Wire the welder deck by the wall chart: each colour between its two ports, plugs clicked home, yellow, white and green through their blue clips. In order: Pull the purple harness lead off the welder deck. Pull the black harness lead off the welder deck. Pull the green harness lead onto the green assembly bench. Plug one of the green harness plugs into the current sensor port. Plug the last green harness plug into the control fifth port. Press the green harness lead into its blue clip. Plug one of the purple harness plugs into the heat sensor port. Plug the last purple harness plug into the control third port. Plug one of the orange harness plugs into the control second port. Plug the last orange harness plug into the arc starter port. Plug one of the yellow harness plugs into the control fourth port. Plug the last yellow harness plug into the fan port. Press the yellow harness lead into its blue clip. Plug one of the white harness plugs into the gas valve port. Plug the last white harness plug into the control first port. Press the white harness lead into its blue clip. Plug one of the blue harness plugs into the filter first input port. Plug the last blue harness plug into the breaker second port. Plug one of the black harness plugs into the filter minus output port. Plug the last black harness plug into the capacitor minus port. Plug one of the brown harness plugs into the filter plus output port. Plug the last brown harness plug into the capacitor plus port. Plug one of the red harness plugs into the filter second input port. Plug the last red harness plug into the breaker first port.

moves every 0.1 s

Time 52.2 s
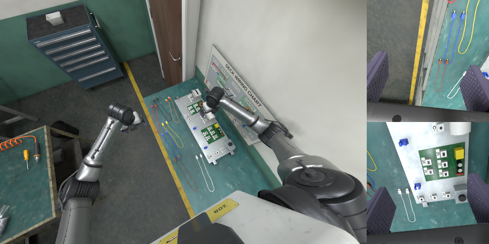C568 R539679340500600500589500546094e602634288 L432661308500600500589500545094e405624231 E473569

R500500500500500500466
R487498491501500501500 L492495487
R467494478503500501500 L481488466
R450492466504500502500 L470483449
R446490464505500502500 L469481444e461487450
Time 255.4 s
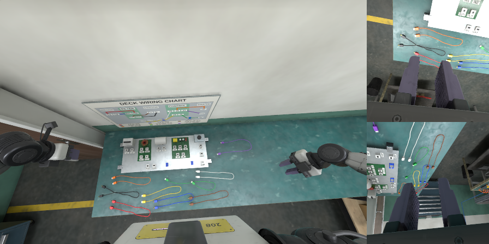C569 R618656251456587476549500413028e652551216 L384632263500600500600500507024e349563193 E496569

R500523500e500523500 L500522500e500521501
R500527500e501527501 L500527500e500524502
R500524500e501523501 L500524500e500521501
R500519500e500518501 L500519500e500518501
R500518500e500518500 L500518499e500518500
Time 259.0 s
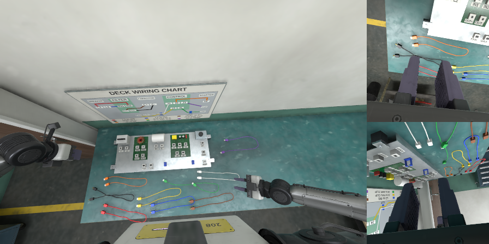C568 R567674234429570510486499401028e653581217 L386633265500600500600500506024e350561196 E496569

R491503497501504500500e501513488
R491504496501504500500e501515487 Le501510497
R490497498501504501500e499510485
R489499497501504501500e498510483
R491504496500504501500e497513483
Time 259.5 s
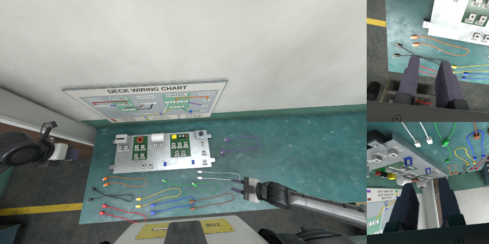C569 R563676227429569513481500402028e653589204 L386634258500600500600500507024e351564188 E496569

R491504497500504501500e496514483
R491504497500504501500
R478509493501508503500
R462516488502513506500
R450522483503518507500
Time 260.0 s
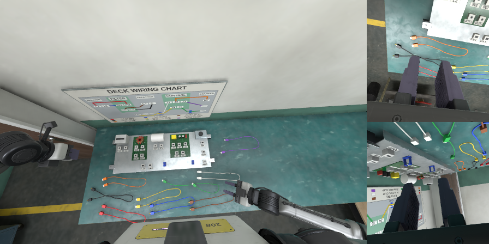C569 R552681223428565524468500405028e646603187 L386634258500600500600500507024e350565188 E496569

R448523483503519507500
R451524485503519506500
R453525488504517506500
R461525491504515505500
R472523496503512504500
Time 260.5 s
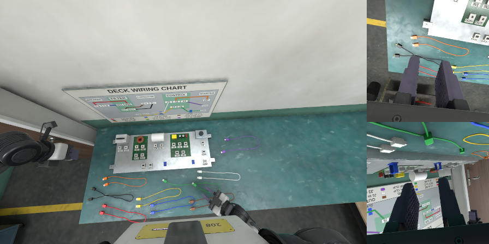C569 R528694216433555550440500420028e613624150 L386634258500600500600500507024e351565188 E496569

R485516499501508502500
R494507501
R499502500500501500500
hold
R500500500
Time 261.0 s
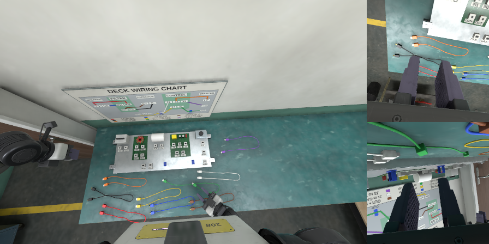C569 R524698216436553556434500424028e604627146 L386634258500600500600500507024e351565188 E496569

R497502504500499500500
R492507510500497500500
R488514514500496500500
R485521516500494500500
R486523513500494500500e497523527
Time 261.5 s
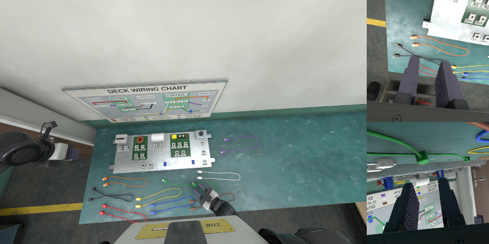C569 R520702220434553553438500422028e604635153 L386634258500600500600500507024e351565188 E496569

R491522510500495500500e498518524 L500500500
R495517505500497500500e500512518
R499513502500498500500e501507512
R500508500
R500504499
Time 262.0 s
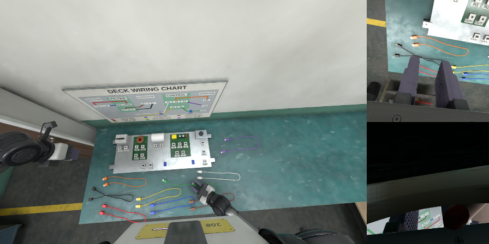C569 R517711224430552549443500418028e603640161 L386634258500600500600500507024e351564188 E496569

hold
hold
R500503499500500500472
hold
R500503500499500499500
hold
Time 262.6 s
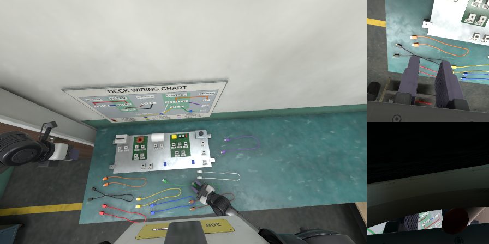C569 R517711224430552549443500418028e603640162 L386634258500600500600500507024e351565188 E496569

hold
hold
hold
hold
hold
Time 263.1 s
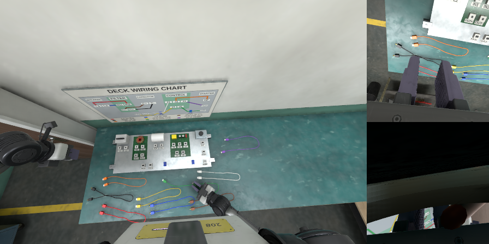C569 R517711224430553549443500418013e603640161 L386634258500600500600500507024e350564188 E496569

hold
hold
hold
R498496500499500498500
R497487502497500496500
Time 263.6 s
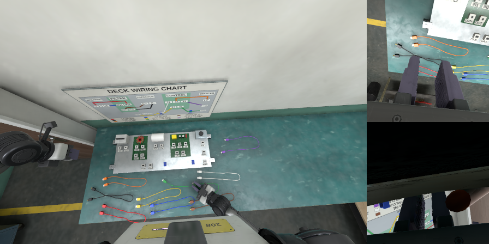C569 R516710224431554548443500418013e603640160 L386634258500600500600500507024e351565188 E496569

R496474504495500494500e484492475
R497465506494500491500e478490470
R498458509492500487500e470491469
R501456511489498484500
R508462516488491481500
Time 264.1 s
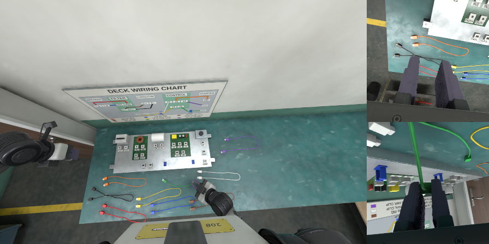C569 R515693227442571539444500417013e591637147 L386634258500600500600500507024e351564188 E496569

R516472520488482479500
R522483521490475478500
R523492519492472479500
R523497517495471479500
R523500516497470480500e519516563
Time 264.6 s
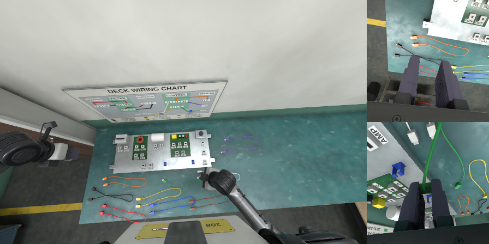C569 R527684237468594505487501401013e596649172 L386634258500600500600500507024e351565188 E496569

R523502515498470480500e519510559
R523503515500469481500
R521504514503469482500
R519505513505469482500
R517506511507470483500
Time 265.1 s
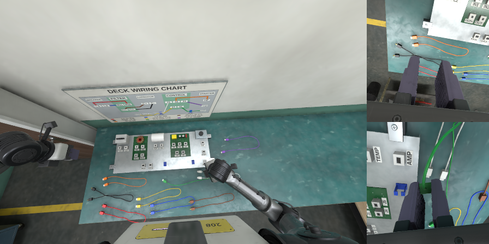C569 R538686244500600501542501409013e604652197 L386634258500600500600500507024e351565188 E496569

R514507510508470484500
R511508508510469486500e515493526
R507509507511469487500e514492523
R501510505512469489500
R495511503512469492500
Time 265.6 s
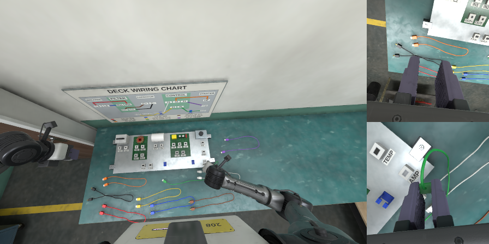C569 R541690248517595526584500445013e610648209 L386634258500600500600500507024e351565188 E496569

R491513503513468494500
R490514504513468495500
R489513508512469497500e509493515
R490511511510472498500e510491517
R494509514507477499500e509491516
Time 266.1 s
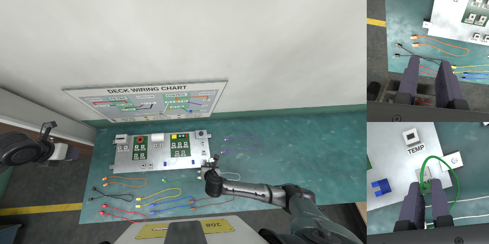C569 R536696251504587549600500492013e614645216 L386634258500600500600500507024e351564188 E496569

R496506512504484500500
R498503508502492501500
R499500503501497501500
hold
hold
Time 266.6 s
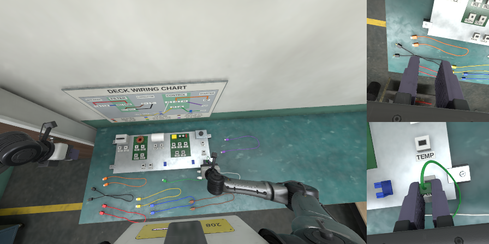C569 R535698254496585553600500507013e617643219 L386634258500600500600500507024e351564188 E496569

R500500500
hold
R499500500
hold
R499500500
